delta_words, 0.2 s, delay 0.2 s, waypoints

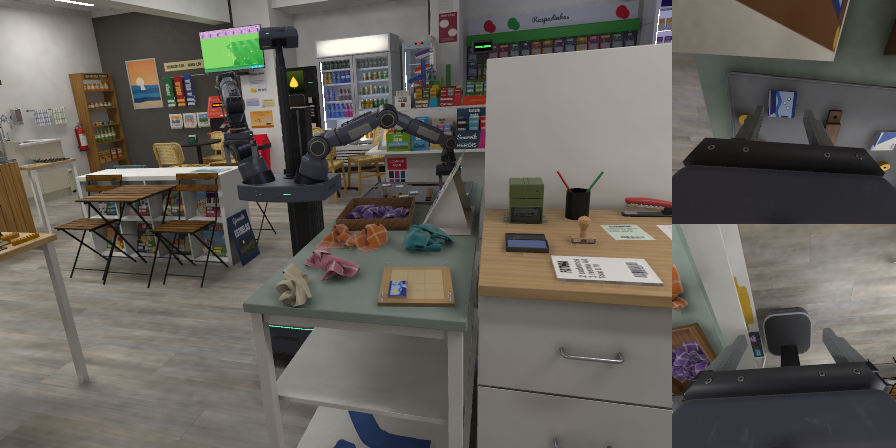R -404 270 1896, 0 100 0, -95 0 31, 110. L 494 515 2161, -1 100 -1, -95 -1 30, 57. Base. Camera 576, -2 28 96, 100 8 0

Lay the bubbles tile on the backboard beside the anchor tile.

R up 1 tipaway 0 L right 1 down 3 near 2 ccw 1 B499500500
